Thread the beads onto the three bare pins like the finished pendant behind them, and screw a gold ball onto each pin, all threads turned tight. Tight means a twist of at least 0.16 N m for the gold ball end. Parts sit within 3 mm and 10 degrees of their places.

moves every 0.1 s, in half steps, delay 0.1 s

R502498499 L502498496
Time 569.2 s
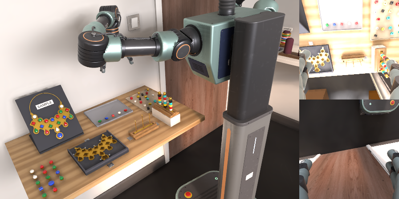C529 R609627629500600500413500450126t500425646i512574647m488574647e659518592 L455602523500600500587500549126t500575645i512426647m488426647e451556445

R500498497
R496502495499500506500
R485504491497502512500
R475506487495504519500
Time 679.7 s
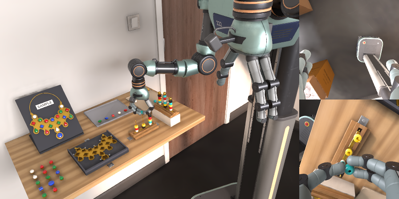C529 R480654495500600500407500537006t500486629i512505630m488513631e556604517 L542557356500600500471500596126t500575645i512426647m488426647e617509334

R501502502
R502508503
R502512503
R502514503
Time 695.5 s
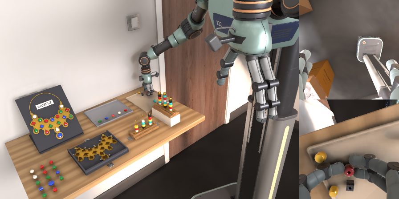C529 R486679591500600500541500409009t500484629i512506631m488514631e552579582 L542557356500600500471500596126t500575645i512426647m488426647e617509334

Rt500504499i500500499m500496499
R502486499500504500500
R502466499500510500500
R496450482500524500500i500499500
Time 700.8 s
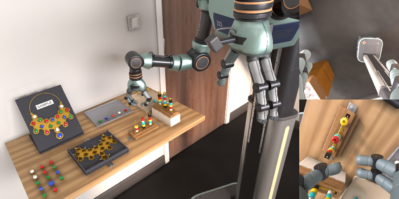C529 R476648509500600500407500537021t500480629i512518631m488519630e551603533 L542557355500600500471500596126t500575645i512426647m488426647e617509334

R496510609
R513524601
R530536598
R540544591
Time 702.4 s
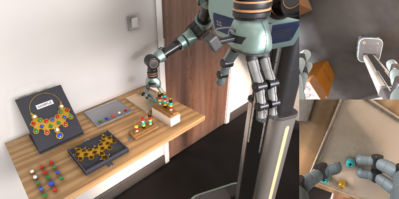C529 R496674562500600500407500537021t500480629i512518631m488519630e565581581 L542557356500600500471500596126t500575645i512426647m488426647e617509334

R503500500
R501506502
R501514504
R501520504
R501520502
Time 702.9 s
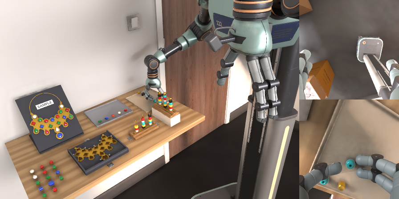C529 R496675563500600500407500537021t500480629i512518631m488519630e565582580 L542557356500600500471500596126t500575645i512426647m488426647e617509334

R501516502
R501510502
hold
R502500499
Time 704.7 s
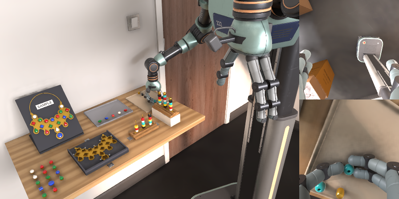C529 R496679563500600500407500537009t500484629i512507630m488513630e565584578 L542557356500600500471500596126t500575645i512426647m488426647e617509334

Rt500502499i500499500m500498499
Ri500500499
R501496502t500503499i500498499m500497499
R500480500m500497498
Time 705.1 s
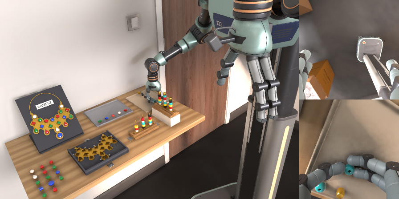C529 R496679563500600500407500537007t500486629i512506630m488513631e565584578 L542557356500600500471500596126t500575645i512426647m488426647e617509334

R498462497
R482448481t500503499m500496498
R465442461
R445450442
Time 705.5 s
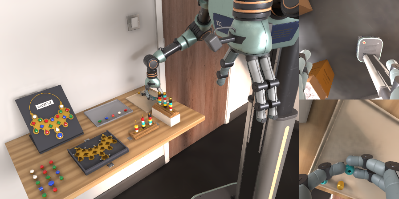C529 R494673561500600500407500537005t500486629i512504630m488513631e564581581 L542557356500600500471500596126t500575645i512426647m488426647e617509334

R434464432
R431472424
R437474422
R447472419
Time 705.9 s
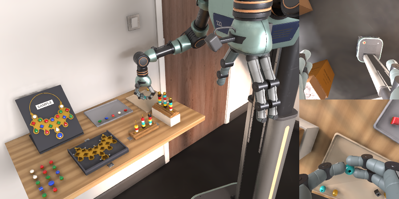C529 R481664547500600500407500537005t500486629i512504630m488513631e556590570 L542557356500600500471500596126t500575645i512426647m488426647e617509334

R457470415
R474466408
R494466408
R514466403
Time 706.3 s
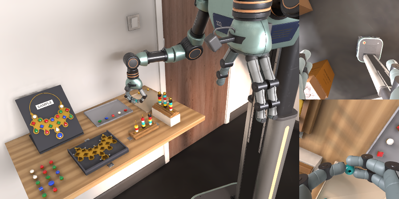C529 R471658529500600500407500537005t500486629i512504630m488513631e548598552 L542557356500600500471500596126t500575645i512426647m488426647e617509334

R528470405
R534480403
R534494407
R530504421
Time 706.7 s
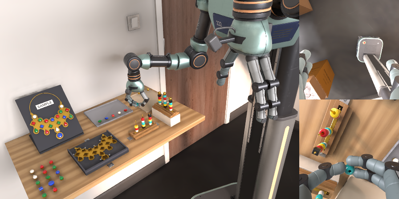C529 R476652509500600500407500537005t500486629i512504630m488513631e551603533 L542557356500600500471500596126t500575645i512426647m488426647e617509334

R522508440
R513506465
R506502485
R503500498
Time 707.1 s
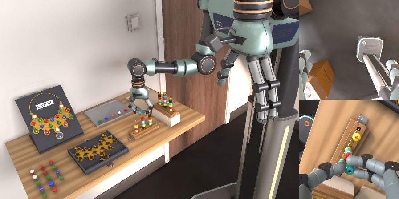C529 R480654495500600500407500537005t500486629i512504630m488513631e556604518 L542557355500600500471500596126t500575645i512426647m488426647e617509334

hold
hold
hold
R502504503
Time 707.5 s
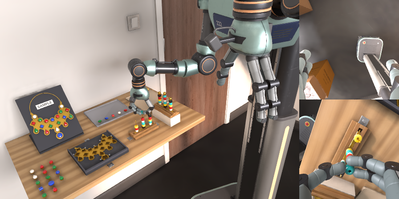C529 R481654494500600500407500537005t500486629i512504630m488513631e557604517 L542557356500600500471500596126t500575645i512426647m488426647e617509334

R502508503
R501512504
R501514504
R501516502
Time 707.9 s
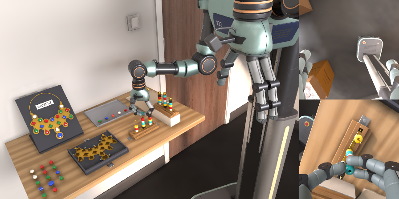C529 R481656495500600500407500537005t500486629i512504630m488513631e557604517 L542557355500600500471500596126t500575645i512426647m488426647e617509334

R501516502
R501514502
R502512503
hold
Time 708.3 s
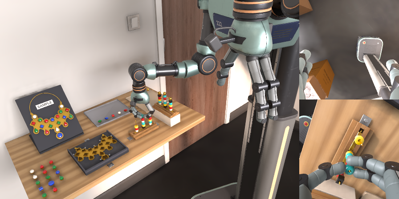C529 R481659495500600500407500537005t500486629i512504630m488513631e557604517 L542557355500600500471500596126t500575645i512426647m488426647e617509334

hold
hold
Rt500502499m500497499
R501498502t500501500m500499500
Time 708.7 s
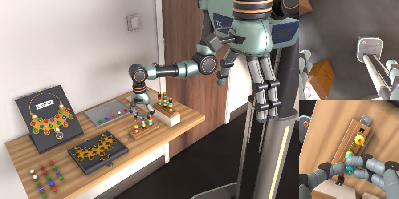C529 R481660495500600500407500537005t500486629i512504630m488513631e557604518 L542557355500600500471500596126t500575645i512426647m488426647e617509334

R501496502t500499500m500501500
R501492502t500498500i500502500m500502500
R500476503t500497499i500504500m500503499
R499460511t500496500i500505500m500504499
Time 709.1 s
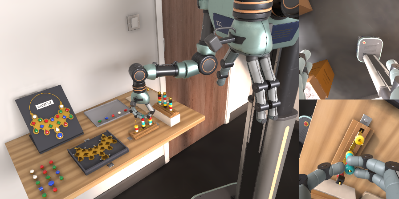C529 R481659495500600500407500537008t500485630i512505630m488515631e557604518 L542557355500600500471500596126t500575645i512426647m488426647e617509334

R496460544499498498500t500496500i500511501m500504500
R491472580499494498500t500498500i500510501m500501500
R487492604500492500500
R486506615500492500500
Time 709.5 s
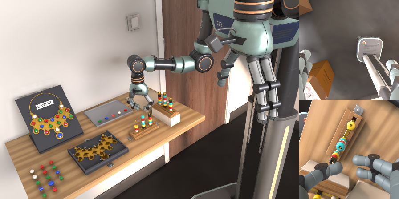C529 R479652505500600500406500535018t500481629i512515630m488518631e555604527 L542557355500600500471500596126t500575645i512426647m488426647e617509334

R487512614498494501500i500502500
R493514612498494501500
R506520609500492500500
R521526605500492500500
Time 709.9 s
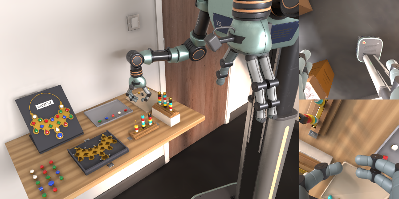C529 R477655529500600500405500530019t500481629i512517631m488518631e552598552 L542556356500600500471500596126t500575645i512426647m488426647e617510334

R545530594500494500500
R567536582500494500500
R578536571500492500500
R586538568500492500500
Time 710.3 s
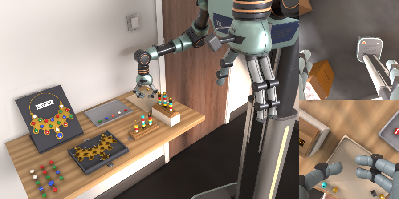C529 R487662548500600500403500525019t500481629i512518631m488518631e558588573 L542556356500600500471500596126t500575645i512426647m488426647e617510334

R588538561500492500500
R587536557500494500500
R575530551500494500500
R562526541500494500500
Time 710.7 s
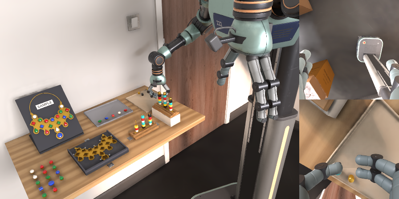C529 R505670561500600500402500520019t500481629i512518631m488518631e568575586 L542557356500600500471500596126t500575645i512426647m488426647e617509334

R540516525
R520508512
hold
hold
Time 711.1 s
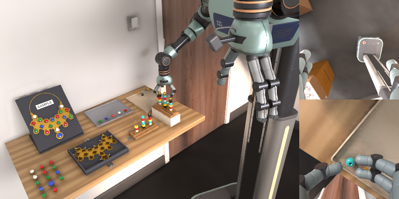C529 R512673566500600500402500518019t500481629i512518631m488518631e572569590 L542557356500600500471500596126t500575645i512426647m488426647e617509334

hold
hold
R501506502
R500514503
R498520501
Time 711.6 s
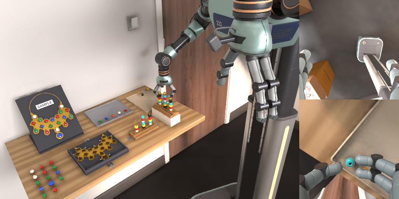C529 R511674566500600500402500518019t500481629i512518631m488518631e572570590 L542557356500600500471500596126t500575645i512426647m488426647e617509334

R501520502
R503516500
R503510500
R502506499
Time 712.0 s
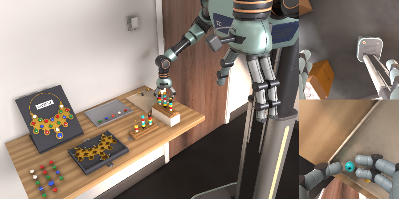C529 R511678566500600500402500518019t500481629i512518631m488518631e573574587 L542557356500600500471500596126t500575645i512426647m488426647e617509334

hold
hold
hold
Rt500505500i500495500m500495500
hold
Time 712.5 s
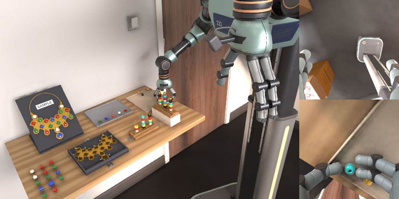C529 R511679566500600500402500518018t500482629i512517631m488517631e574575586 L542557356500600500471500596126t500575645i512426647m488426647e617509334

Rt500505500i500495500m500495500
Rt500503500i500495500m500495500
Rt500498500i500495500m500500499
Ri500495500
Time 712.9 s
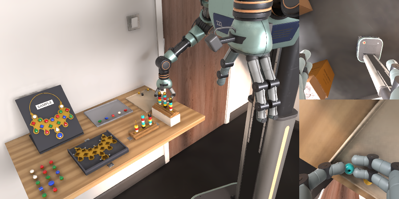C529 R511679566500600500402500518009t500486630i512511631m488513631e574575586 L542557356500600500471500596126t500575645i512426647m488426647e617509334

Ri500495500m500501500
Ri500495500
Rt500503499i500499499m500498500
Rt500504499i500500499m500497499
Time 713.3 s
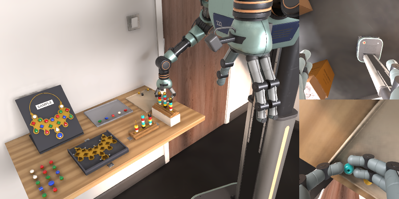C529 R511679566500600500402500518009t500484629i512506631m488514631e574575586 L542557356500600500471500596126t500575645i512426647m488426647e617509334

R500488500t500504500i500499500m500496500
R500468500t500501500i500499500m500499499
R487452490500502500500t500502499i500498500m500498499
R465442471500504500500m500498498
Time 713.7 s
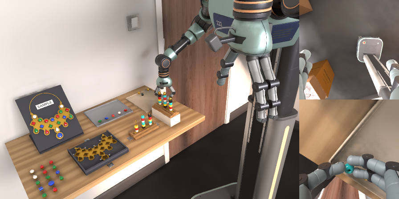C529 R511675565500600500402500518006t500486630i512505630m488513631e573573588 L542557356500600500471500596126t500575645i512426647m488426647e617509334

R444446455500506500500t500503498i500498499m500497498
R427456442500506500500t500503499
R420468436500506500500m500496499
R421474435500506500500
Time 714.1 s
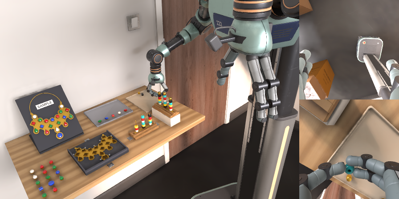C529 R498665555500600500402500522005t500486629i512503629m488513631e567575587 L542556356500600500471500596126t500575645i512426647m488426647e617509334

R423474433500506500500
R424474432500506500500
R431476424501506502500
R443480417500508503500
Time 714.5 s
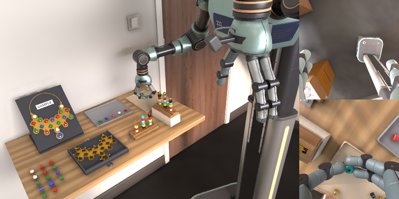C529 R482659541501600500403501526005t500486630i512503629m488513631e557590569 L542557356500600500471500596126t500575645i512426647m488426647e617509334

R462484408498508501500
R485486400500506500500
R501488398501506502500
R499484394501506502500
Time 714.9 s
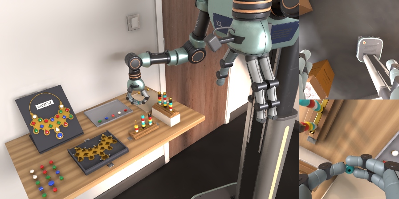C529 R475656520500600500405500531005t500486630i512503629m488513631e551600548 L542557356500600500471500596126t500575645i512426647m488426647e617509334

R493486397500506500500
R489494395500506500500
R490504406500506500500
R491510423500506500500
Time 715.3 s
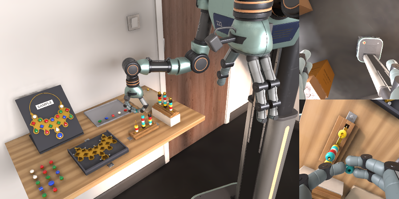C529 R473655498500600500406500535005t500486630i512503629m488513631e549603524 L542557355500600500471500596126t500575645i512426647m488426647e617509334

R495508448
R499504476
R501502492498500501500
hold
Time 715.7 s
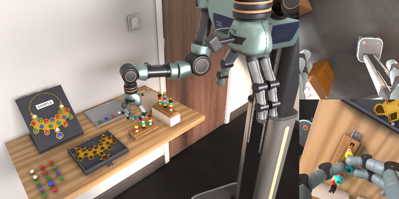C529 R472656488500600500407500537005t500486630i512503629m488513631e548602512 L542557355500600500471500596126t500575645i512426647m488426647e617509334

hold
hold
R501502504
R501506504
R502512503
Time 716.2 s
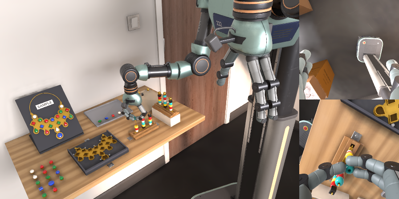C529 R472657488500600500407500537005t500486630i512503629m488513631e548602512 L542557355500600500471500596126t500575645i512426647m488426647e617509334

R502514503
R502522503
R502530503
R501532502
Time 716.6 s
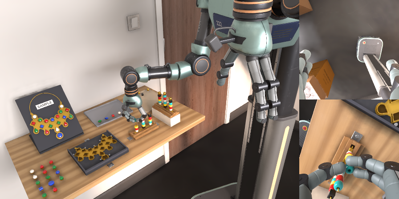C529 R472661488500600500407500537005t500486630i512503629m488513631e548602512 L542557355500600500471500596126t500575645i512426647m488426647e617509334

R501526502
R501514502
hold
hold
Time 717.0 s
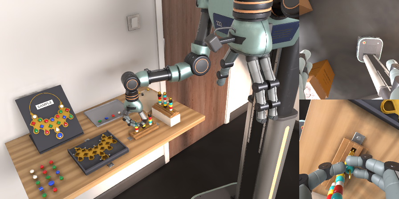C529 R472666488500600500407500537005t500486630i512503629m488513631e548602513 L542557355500600500471500596126t500575645i512426647m488426647e617509334

Rt500502499m500497499
R501496504t500501500m500499500
Rt500499500i500501500m500501500
R501492502t500498500i500503500m500502500
R501474502t500496500i500504500m500504500
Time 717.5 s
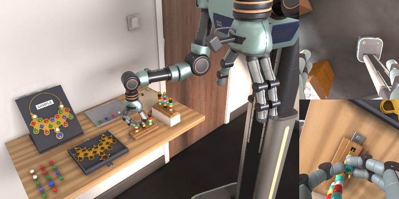C529 R472665488500600500407500537005t500486630i512503629m488514632e548602513 L542557355500600500471500596126t500575645i512426647m488426647e617509334

R502454506500498500500t500495500i500505500m500505500
R503444533500486500500t500497500i500511501m500503500
R505444565500474500500m500500499
R508460595500466500500m500499499
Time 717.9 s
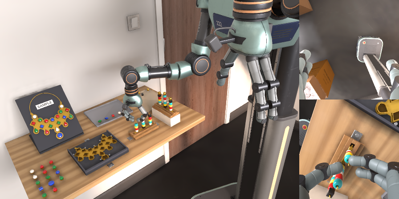C529 R472656492499600500405499531016t500482630i512511630m488518632e549603518 L542557355500600500471500596126t500575645i512426647m488426647e617509334

R509480609499464498500
R509490619499462498500
R508494621500462500500
R508500615500462500500
